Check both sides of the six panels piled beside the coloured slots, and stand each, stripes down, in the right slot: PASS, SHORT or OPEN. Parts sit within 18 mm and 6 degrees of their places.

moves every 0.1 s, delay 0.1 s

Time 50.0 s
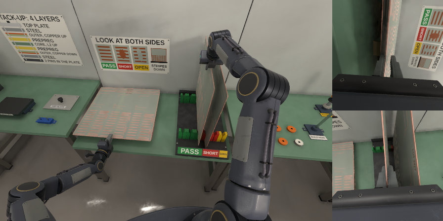C547 R556620436505586551600500491002e562565327 L415715393508521597502402521011e387649284 E486547

R501513500
R500510499
R500505498 L500499493501500500500
L499498483504500500500
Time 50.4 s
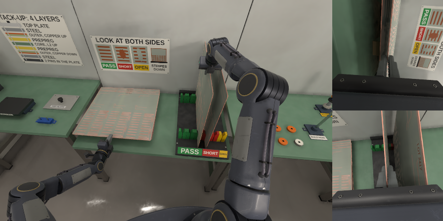C547 R556628436504586550600500491002e563567328 L415715393508520598502402519004e387649283 E486547

L497499470508500499500
L496500460511500499500
L496505462511500499500
L497511470508500499500
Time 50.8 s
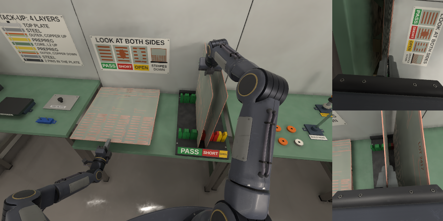C547 R556628436504586550600500491002e563567328 L414715381509506599501400506002e384654274 E486547

L499509484505500500500
L499504494e503509495
Le502504497
hold
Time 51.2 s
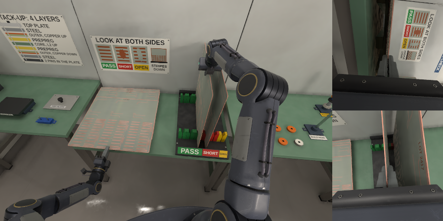C547 R556628436505586550600500491002e563567328 L413719375509500600500400500001e385658272 E486547

L500498499
hold
R500499498500500500522 L500498499500500500521
hold
